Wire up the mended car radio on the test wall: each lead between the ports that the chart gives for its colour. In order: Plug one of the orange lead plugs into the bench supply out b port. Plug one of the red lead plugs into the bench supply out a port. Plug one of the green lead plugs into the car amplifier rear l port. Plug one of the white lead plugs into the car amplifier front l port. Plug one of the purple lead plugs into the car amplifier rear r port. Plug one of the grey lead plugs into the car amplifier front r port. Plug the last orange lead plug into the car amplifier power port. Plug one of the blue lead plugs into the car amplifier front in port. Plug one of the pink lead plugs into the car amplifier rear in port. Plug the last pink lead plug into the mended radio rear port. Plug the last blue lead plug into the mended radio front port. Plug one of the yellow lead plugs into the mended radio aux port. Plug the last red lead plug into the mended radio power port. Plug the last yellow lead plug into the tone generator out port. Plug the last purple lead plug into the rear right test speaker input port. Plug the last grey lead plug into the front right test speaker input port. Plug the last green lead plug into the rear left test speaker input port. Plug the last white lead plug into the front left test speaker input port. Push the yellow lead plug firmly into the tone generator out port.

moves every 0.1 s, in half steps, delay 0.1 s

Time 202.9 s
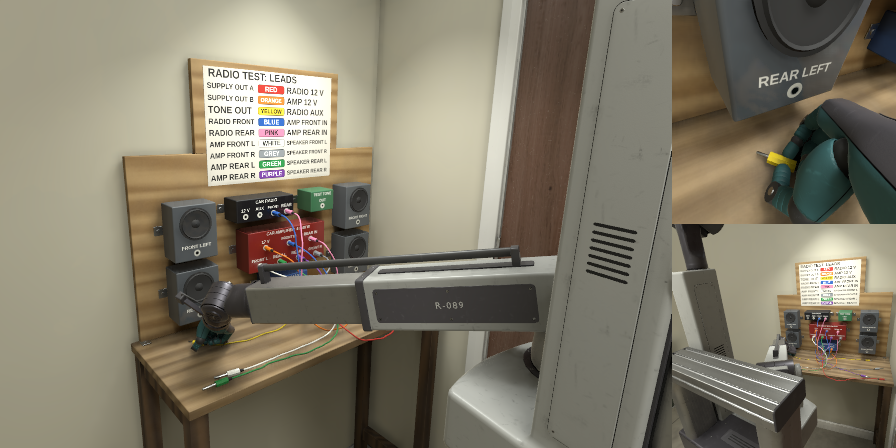C514 R417645502453588501515507599000t518536604i520555601m506535584r492530575l483531567e462595464

R502488502i506478481m500498496r500499496l501500496
R504480500t504527477i506478481m500499496r500499496l501500496
R508472492t503523481i505481485m500499496r500499496l501500496
R519464483t502519485i504484488m500499496r500499496l501500496
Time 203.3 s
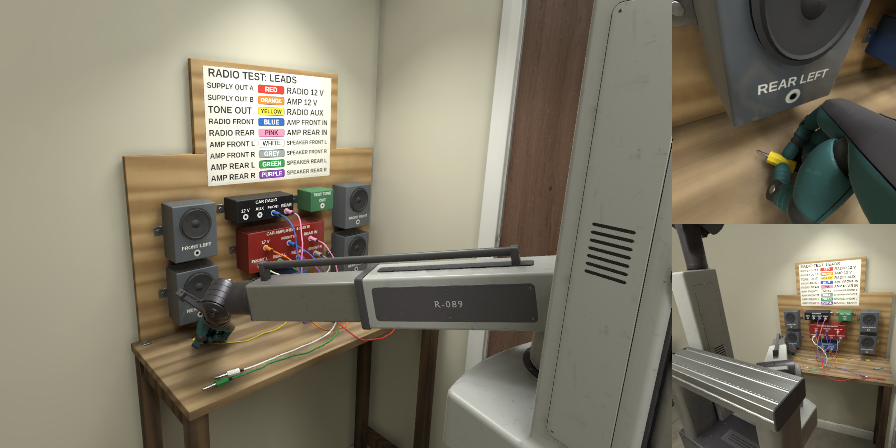C514 R417642502453588501515507599000t518538605i519556602m507533579r492529571l483531562e463592463

R523464479t501515489i503487492m500499496r500499496l500500496
R521472481t501514490i503488492m500499496r500499496l500500497
R513484487m500499496r500500496l500500498
hold
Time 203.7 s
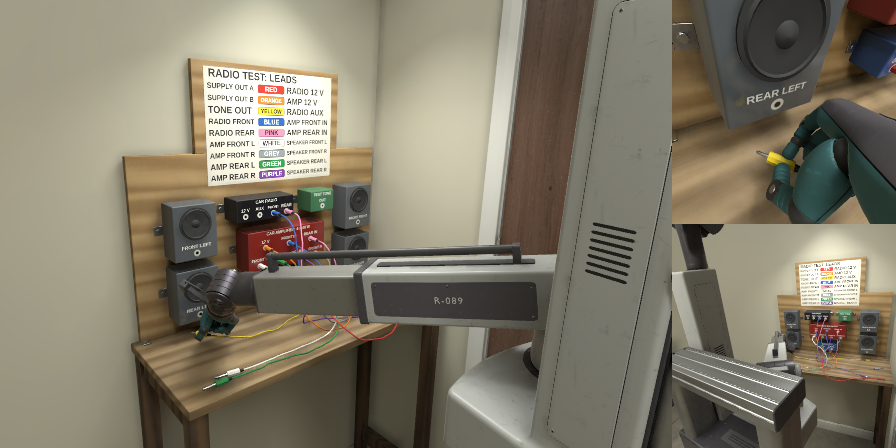C514 R421635498453588501515507599000t518537605i519556602m507532574r492528567l483531557e467587459

R500498502m500500497r500500497
hold
hold
hold
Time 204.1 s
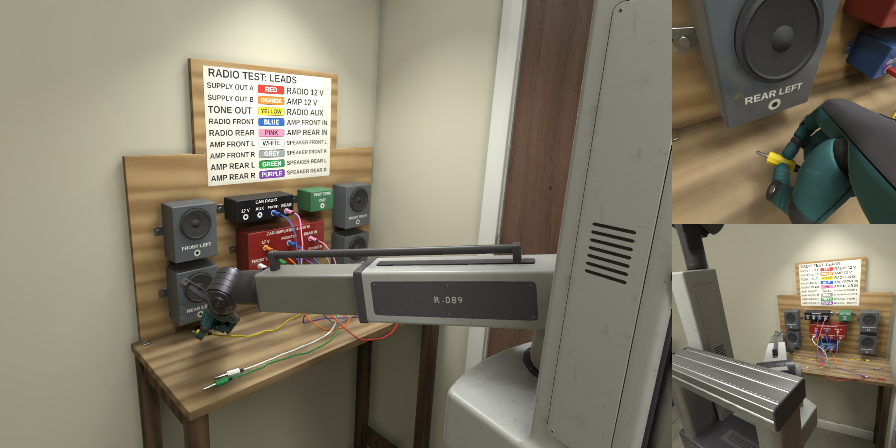C514 R422634497453588501515507599000t518537605i519556602m507531571r492528564l483531556e468586459

R506488504500502500500
R510476507500504500500
R517460513502508498500
R525446519504512498500
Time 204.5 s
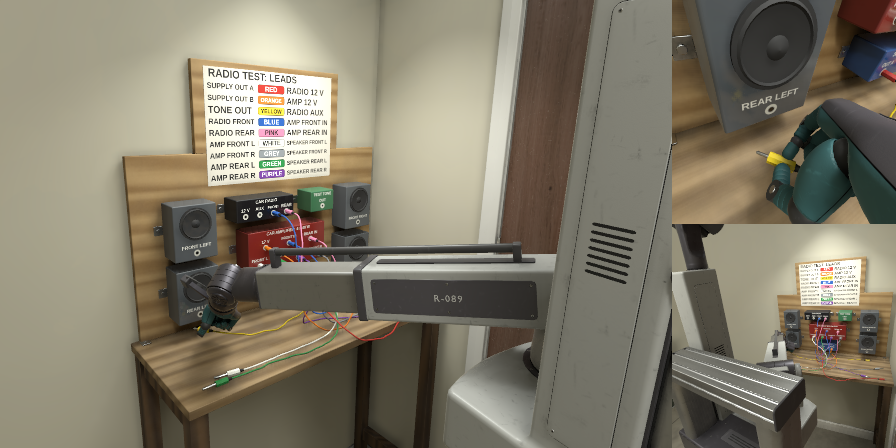C514 R423632498453588502516507598000t518537605i519556602m507531570r492528564l483531556e468584459

R533432526504516496500
R540426530504520494500t501516489i503487491m500501499r500501498l500500501
R544424534506522494500t502519486i504484488
R544424536506524494500t502521484i504482486
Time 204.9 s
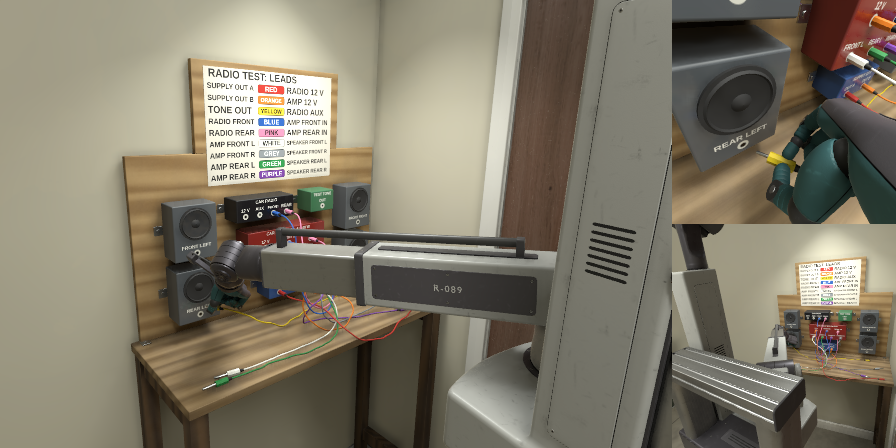C514 R431615504457589512530502595000t518537605i519556602m507532570r492528564l483531556e471569460

R544424536506526492500t503524481i505480484
R546426539508528492500t504526478i506478481
R546428541508528492500t504528475i506477478
R544428542508526492500
